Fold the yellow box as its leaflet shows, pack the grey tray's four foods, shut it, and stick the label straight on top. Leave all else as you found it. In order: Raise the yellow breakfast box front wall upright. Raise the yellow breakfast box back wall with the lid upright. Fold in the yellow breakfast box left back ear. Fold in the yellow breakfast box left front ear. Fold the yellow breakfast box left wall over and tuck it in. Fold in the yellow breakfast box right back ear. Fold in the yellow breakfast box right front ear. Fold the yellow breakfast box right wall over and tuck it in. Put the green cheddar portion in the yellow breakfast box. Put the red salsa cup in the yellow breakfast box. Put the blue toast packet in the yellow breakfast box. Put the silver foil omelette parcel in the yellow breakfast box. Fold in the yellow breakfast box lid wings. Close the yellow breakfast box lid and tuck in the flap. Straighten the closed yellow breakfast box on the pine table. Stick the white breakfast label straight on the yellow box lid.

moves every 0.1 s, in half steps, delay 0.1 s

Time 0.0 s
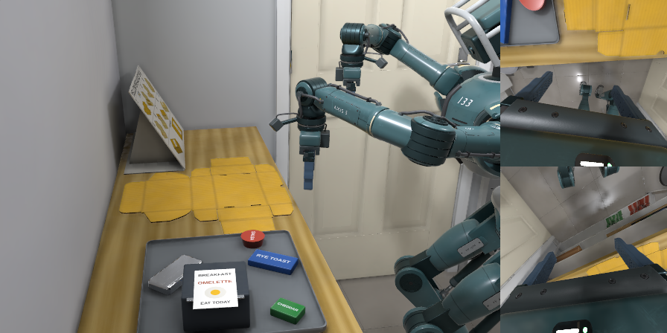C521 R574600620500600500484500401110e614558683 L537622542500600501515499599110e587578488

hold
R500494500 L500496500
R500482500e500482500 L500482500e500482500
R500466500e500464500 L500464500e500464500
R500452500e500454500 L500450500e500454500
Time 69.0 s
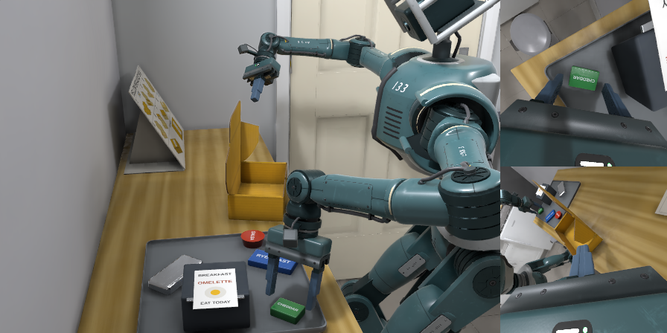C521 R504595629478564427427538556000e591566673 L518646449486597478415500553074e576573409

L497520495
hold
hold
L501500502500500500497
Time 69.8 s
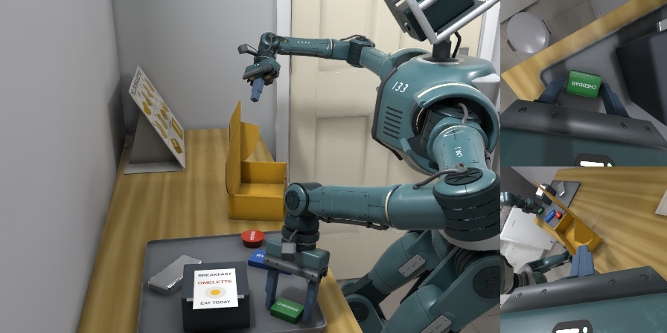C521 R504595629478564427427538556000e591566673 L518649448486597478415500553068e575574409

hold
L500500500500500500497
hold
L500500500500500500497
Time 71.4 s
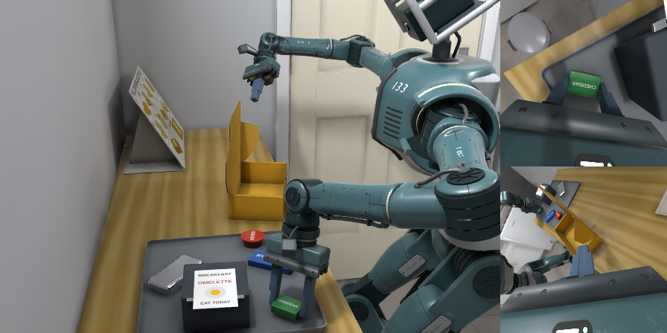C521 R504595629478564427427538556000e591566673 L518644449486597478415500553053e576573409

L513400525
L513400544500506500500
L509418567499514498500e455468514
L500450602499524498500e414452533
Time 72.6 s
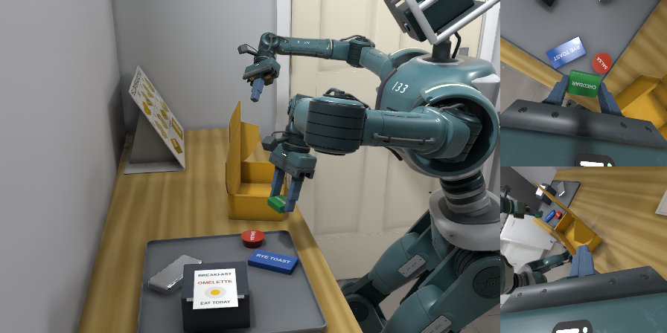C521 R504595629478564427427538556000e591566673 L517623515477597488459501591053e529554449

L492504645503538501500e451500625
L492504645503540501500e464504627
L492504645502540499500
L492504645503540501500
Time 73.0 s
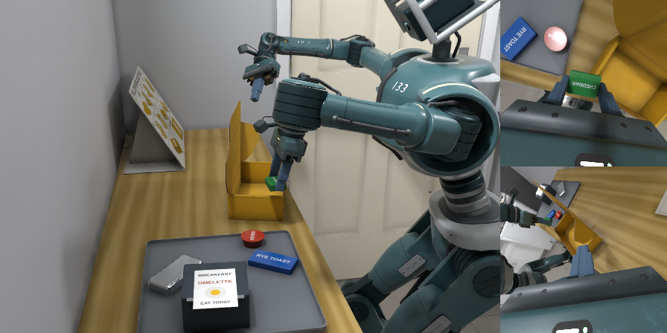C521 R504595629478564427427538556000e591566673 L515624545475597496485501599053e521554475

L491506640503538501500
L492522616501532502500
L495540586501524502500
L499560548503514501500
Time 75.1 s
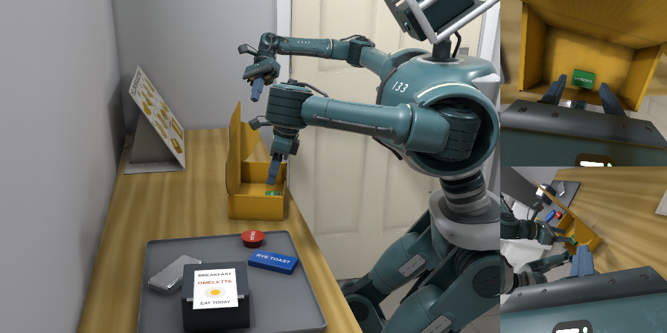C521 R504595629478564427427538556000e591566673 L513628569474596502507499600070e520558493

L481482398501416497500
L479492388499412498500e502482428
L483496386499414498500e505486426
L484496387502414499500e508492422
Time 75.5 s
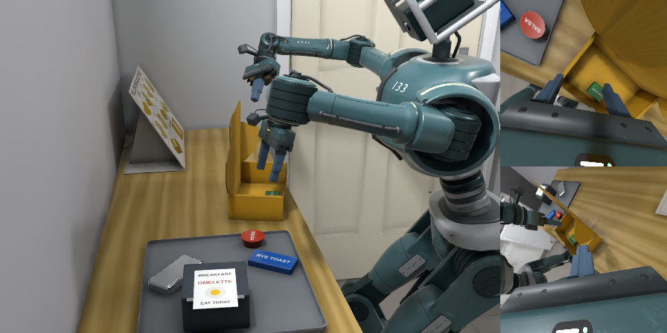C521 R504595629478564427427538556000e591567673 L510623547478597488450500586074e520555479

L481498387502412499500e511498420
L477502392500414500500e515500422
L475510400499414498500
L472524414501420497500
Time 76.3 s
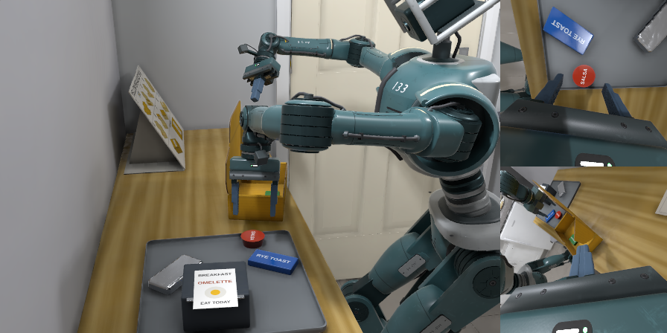C521 R504595629478564427427538556000e591566673 L502636513498597476400500509074e524563457

hold
hold
L500532500
L496560498
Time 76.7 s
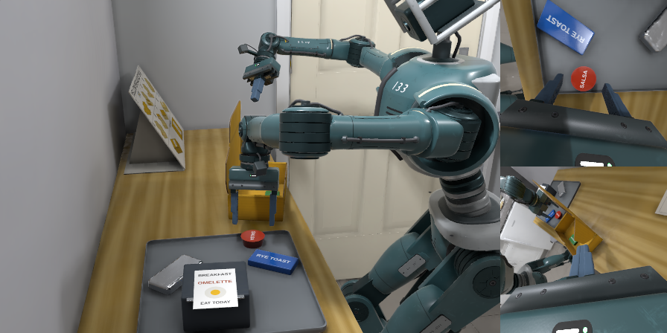C521 R504595629478564427427538556000e591566673 L502638513497597476401500510074e523564458

L496562498
L497540499
L501520502
hold
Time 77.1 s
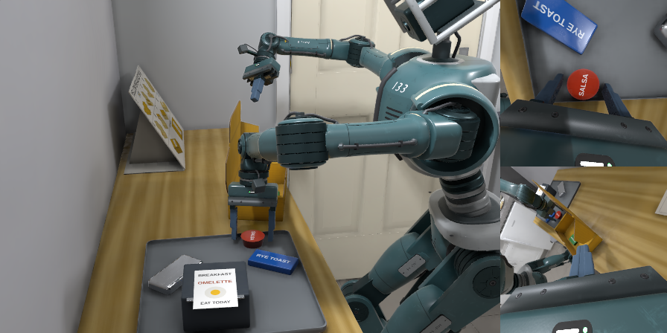C521 R504595629478564427427538556000e591566673 L502649513498597476401500510074e522569459

L500500500
L500500500500502500497
hold
L500500500500500500497
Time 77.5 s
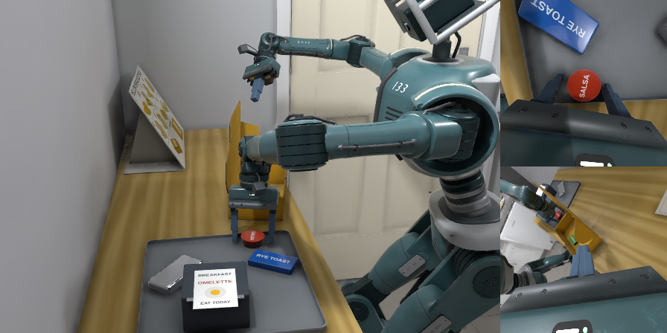C521 R504595629478564427427538556000e591566673 L502649513497597476401500511071e522569459

hold
L500500500500500500497
hold
L500500500500500500497
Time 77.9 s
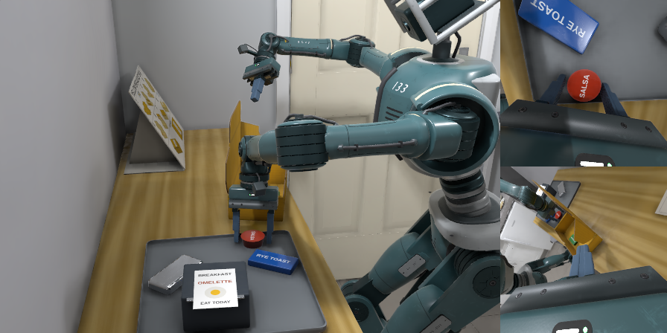C521 R504595629478564427427538556000e591566673 L502649513497597476401500511065e522569459

hold
L500500500500500500497
hold
L500500500500500500497
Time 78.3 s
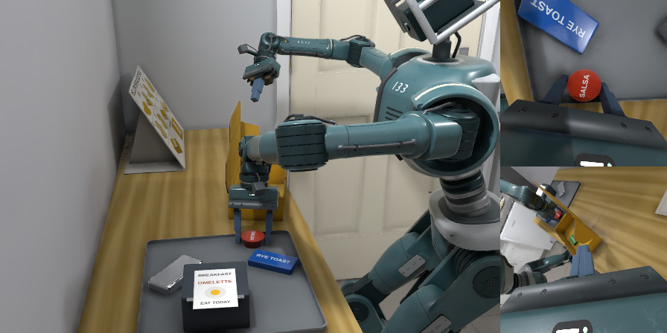C521 R504595629478564427427538556000e591566673 L502649513497597476401500511059e522569459

hold
L500500500500500500497
hold
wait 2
L500474500
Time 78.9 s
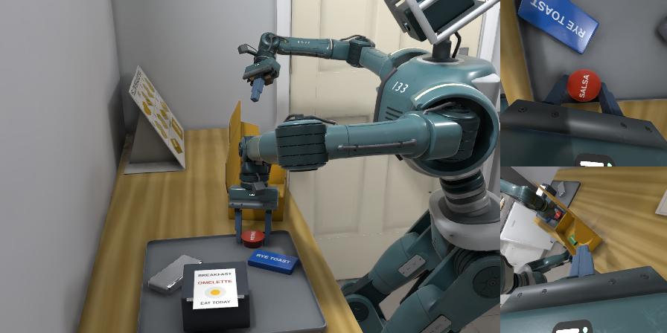C521 R504595629478564427427538556000e591566673 L502649513497597476401500511055e522569459

L500444500e506462494
L500412500
L501396502500502500500
L510400520500516500500
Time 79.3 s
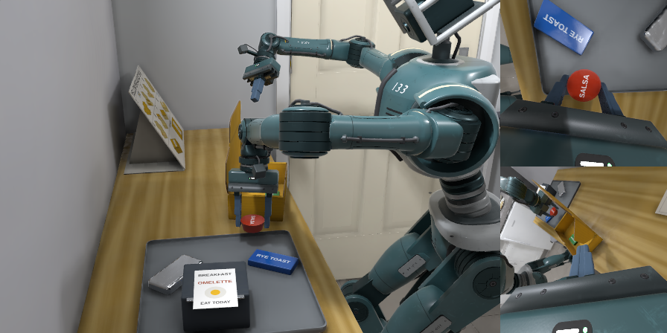C521 R504595629478564427427538556000e591567673 L502633513497597477401500511055e524560457

L517422542498534501500
L522458573497558499500
L520488596497576499500
L511504611500586500500
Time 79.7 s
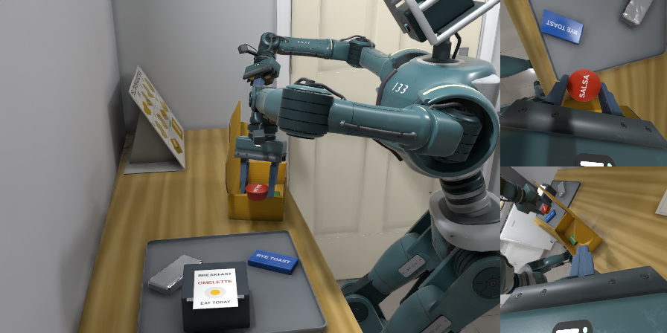C521 R504595629478564427427538556000e591567673 L505623527488597478412500548055e522555466

L499506614500586500500
L492506616500586500500e489504585
L491504617500586500500
L491504617501588502500
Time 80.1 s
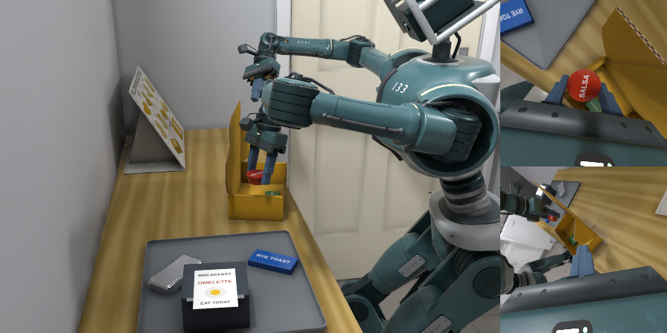C521 R504594629478564427427538556000e591566673 L504623551478597489457501590055e520556484

L490508612501584502500
L493522594500570500500
L493540568500550500500
L491560534502526499500
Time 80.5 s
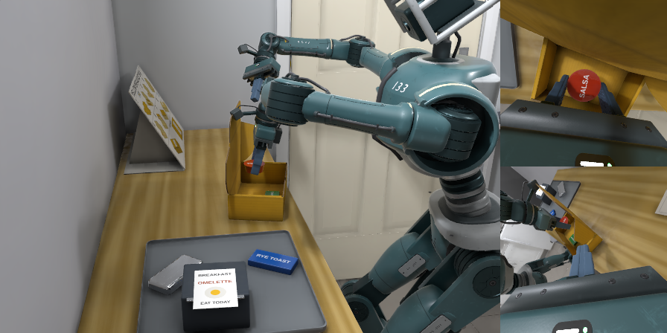C521 R504595629478564427427538556000e591566673 L503628571476597501507501600055e520561497

L486572511503508501500
L485574502
L487570501
L491558501
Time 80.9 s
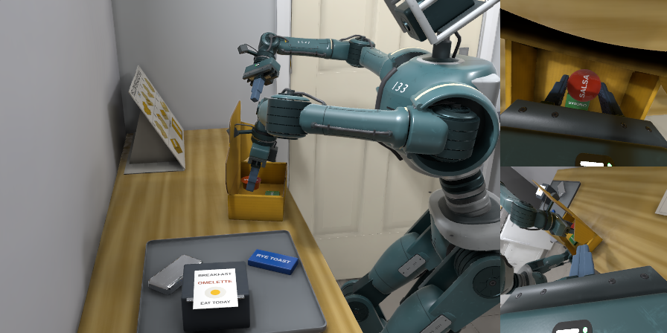C521 R504595629478564427427538556000e591566673 L500643573476597503511500599055e520570500

L494544499500500500509
L497526499
L498510501
hold
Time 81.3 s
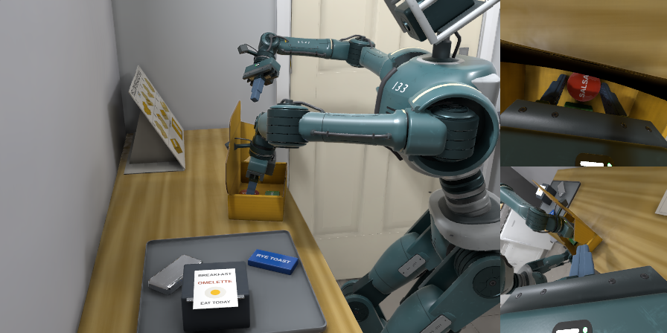C521 R504595629478564427427538556000e591566673 L499650573476597503511500599064e520574501

hold
hold
L502470499
L503436498
L511400495
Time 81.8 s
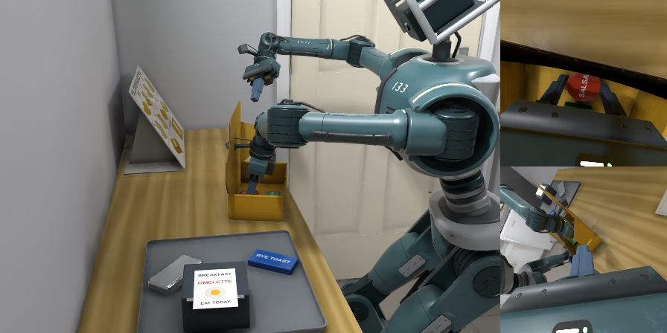C521 R504595629478564427427538556000e591566673 L499646573476597503511500599064e520570499

L519388486500500500504
L521410447499506498500
L521448406499510494500
L520480378497512492500
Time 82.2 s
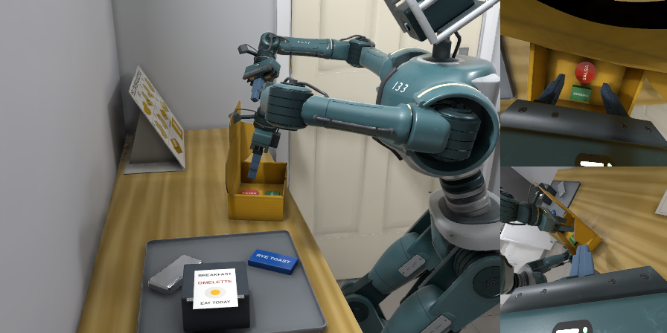C521 R504595629478564426427538556000e591566673 L503626565477597503513500599068e519559487

L518494371497514492500
L519500365497514492500e521496369
L517502366497514492500e534496370
L519502368496514493500
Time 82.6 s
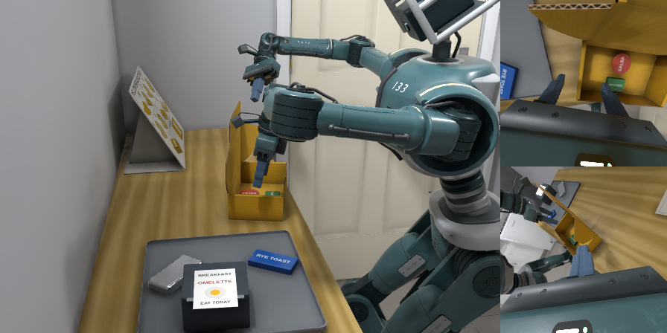C521 R504594629478564427427538556000e591566673 L507624539482598505523500597068e524558459

L519502365495514492500
L519502365496514490500
L518504363497514492500
L517510366496514493500
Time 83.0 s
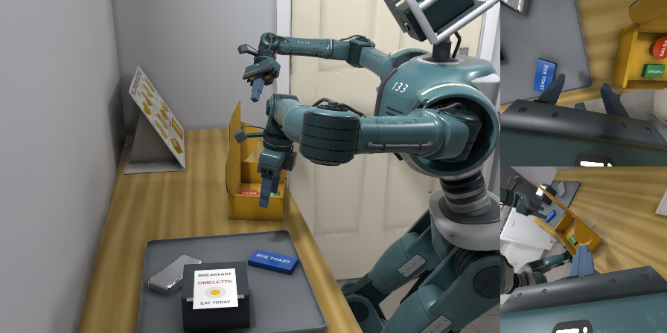C521 R504595629478564427427538556000e591566673 L512624511488599505533500594068e538561433

L514522380496514493500e586520415
L507556420497510495500
L499582465
L496566490
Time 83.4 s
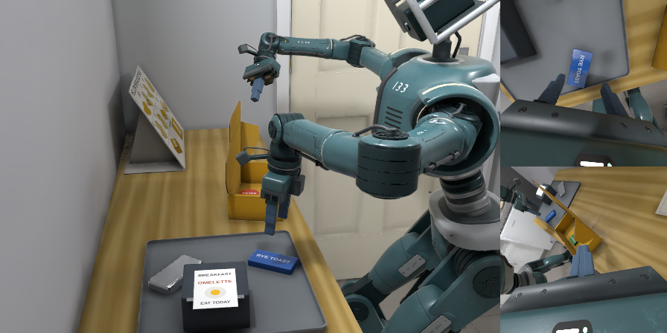C521 R504594629477564427426538556000e591566673 L514632491492600504541500591068e550567422

hold
hold
hold
L498532501
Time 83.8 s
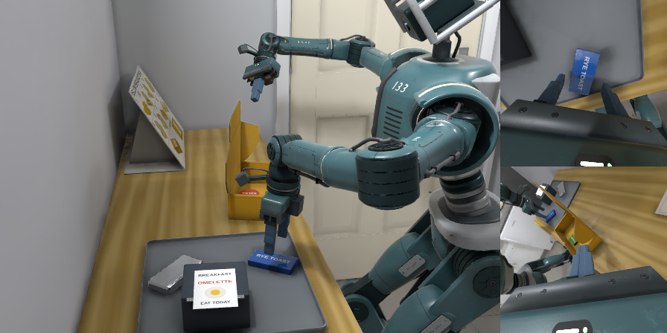C521 R504595629478564427427538556000e591566673 L514637490492600503540500591068e550568422

L496562500500498500500
L496564500
L496540500
L500520500
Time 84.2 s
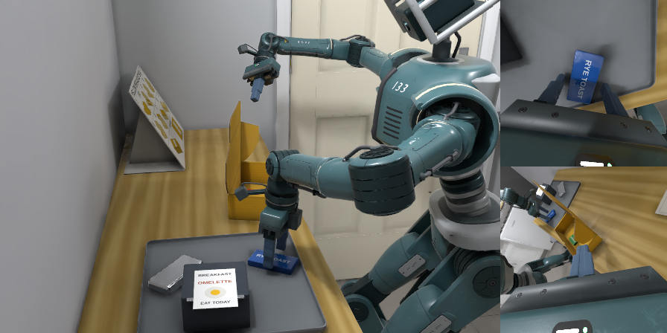C521 R504595629478564427427538556000e591566673 L513648490492600503540500592068e547572423

hold
L500500500
L500498500500500500497
hold
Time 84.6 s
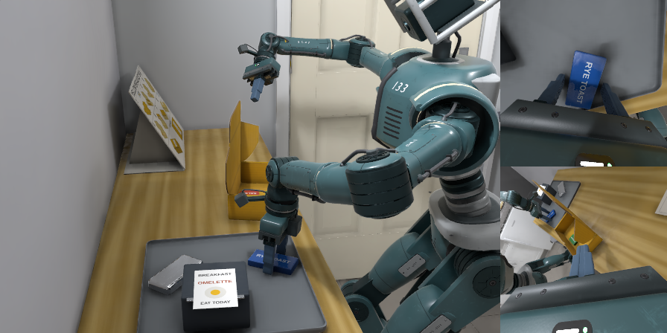C521 R504595629478564427427538556000e591566673 L513649490492600503540500592068e547572423

L500500500
L500500500500500500497
hold
L500500500500500500497
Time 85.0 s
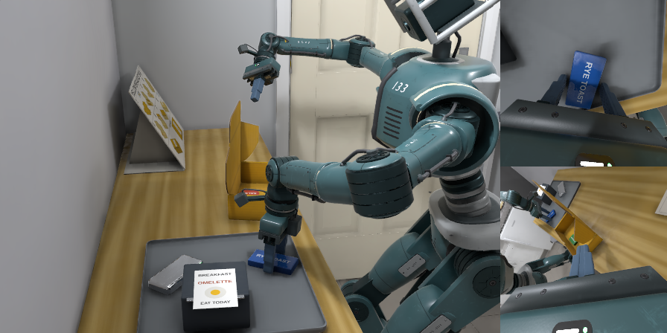C521 R504595629478564427427538556000e591566673 L513649490492600503540500592062e547572423

hold
L500500500500500500497
hold
L500500500500500500497
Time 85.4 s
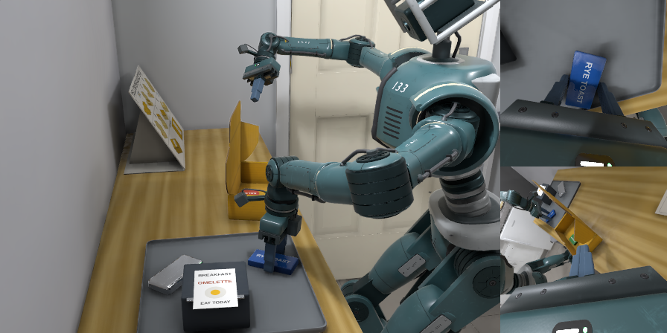C521 R504595629478564427427538556000e591566673 L513649490492600503540500592056e547572423

hold
L500500500500500500497
hold
L500500500500500500497
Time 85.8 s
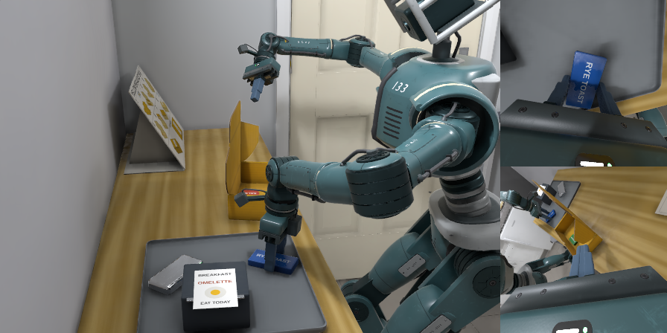C521 R504595629478564427427538556000e591566673 L513649490492600503540500592049e547572423

hold
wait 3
L502476499
L503448498
L505418497e517466489
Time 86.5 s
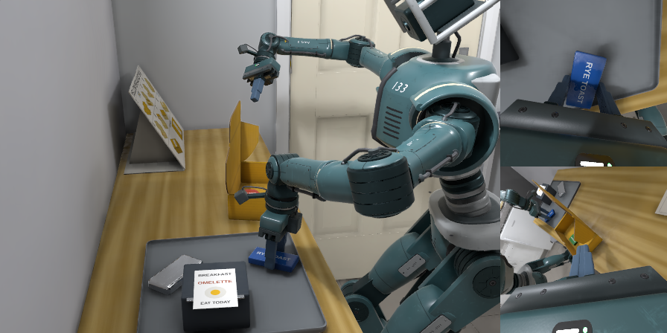C521 R504595629478564427427538556000e591566673 L513644490492600503540500592049e549571422

L508400502
L506400525499496498500
L501418554499492498500
L494454591497488499500
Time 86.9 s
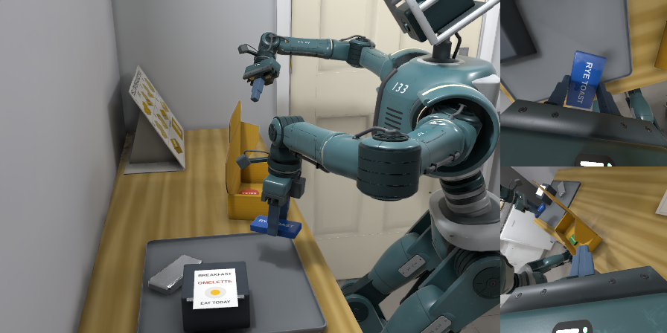C521 R504594629478564427426538556000e591567673 L514624495492600503537500593049e547563425

L487486619496486500500
L486504636496484500500e405474623
L486506636498484501500e420480633
L487506633498484501500e437486636
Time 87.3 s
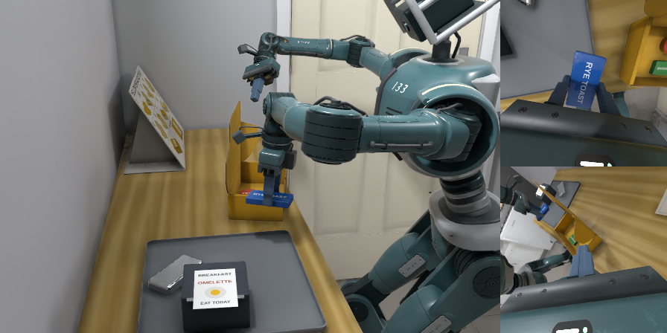C521 R504595629478564427427538556000e591566673 L511623521491600499527504596049e528557449

L486508636498482501500
L485508634497482502500
L487508629498484501500
L486522606499488503500
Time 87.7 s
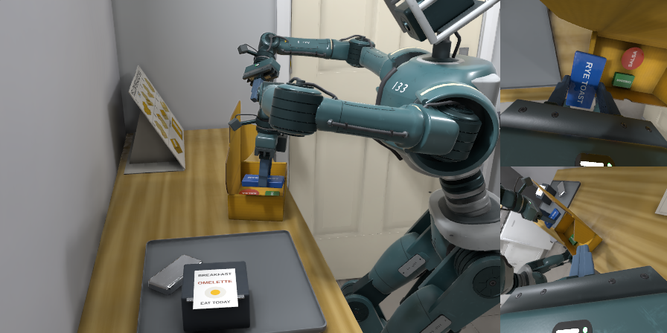C521 R504595629478564427427538556000e591566673 L508624549491599495515506599049e520557479

L484542576499492503500
L482562535
L485570502501498502500
L489574486
